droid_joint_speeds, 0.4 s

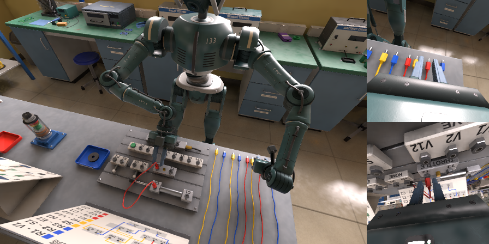R joints 69 23 -93 101 24 -78 87, 546 -47 68, 71 -1 -70, 0 100 0, 23. L joints 81 41 -112 54 112 -111 11, 400 383 44, -76 -1 -65, 0 100 -1, 23. Torso joints 386. Base. Camera 860 143 710, -65 -17 -74, -27 96 1

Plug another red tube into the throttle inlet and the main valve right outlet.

[0.13, 0.06, 0.20, 0.28, 0.43, -0.32, -0.12, 0.79, -0.13, -0.08, 0.01, -0.19, -0.04, 0.06, -0.12, 0.80, 0.000, 0.000, 0.000, 0.000]
